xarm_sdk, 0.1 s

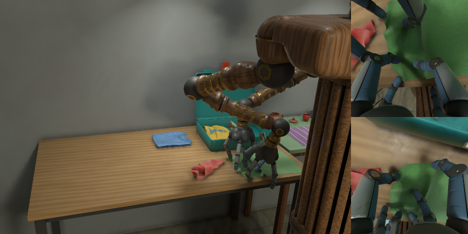R 522 91 27, -1 0 -100, -58 -81 1, 55, tips 0 -47 179, 90 0 179, 0 27 179, -116 0 176. L 381 86 23, 31 18 -93, 51 -86 0, 54, tips 0 27 179, 45 0 179, 0 -47 179, -113 0 177. Base. Camera -897 902 872, 89 -28 -37, -29 -96 3
right.set_servo_cartesian([522.5, 91.2, 26.5, 179.7, 0.2, -35.5])
right.set_gripper_position(239)
right.move_thumb(0.0, -47.1, 178.7)
right.move_index(89.5, 0.0, 179.0)
right.move_middle(0.1, 27.4, 178.9)
right.move_ring(-116.0, 0.0, 175.9)
left.set_servo_cartesian([380.6, 85.7, 23.0, 179.7, -21.0, 30.9])
left.set_gripper_position(236)
left.move_thumb(0.0, 27.2, 179.0)
left.move_index(45.3, -0.1, 178.6)
left.move_middle(-0.2, -46.7, 178.7)
left.move_ring(-113.0, 0.0, 177.3)
base.move(0.0, 0.0, 0.0)

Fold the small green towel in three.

right.set_servo_cartesian([522.2, 91.0, 19.8, 179.8, 0.1, -35.6])
right.set_gripper_position(238)
right.move_thumb(0.0, -46.7, 178.9)
right.move_index(90.2, 0.0, 179.4)
right.move_middle(0.1, 27.1, 178.9)
right.move_ring(-116.5, 0.0, 175.8)
left.set_servo_cartesian([381.6, 86.2, 19.4, 179.7, -21.1, 30.9])
left.set_gripper_position(238)
left.move_thumb(0.0, 27.6, 179.2)
left.move_index(45.2, -0.1, 178.9)
left.move_middle(-0.2, -47.1, 178.8)
left.move_ring(-113.3, 0.0, 177.2)
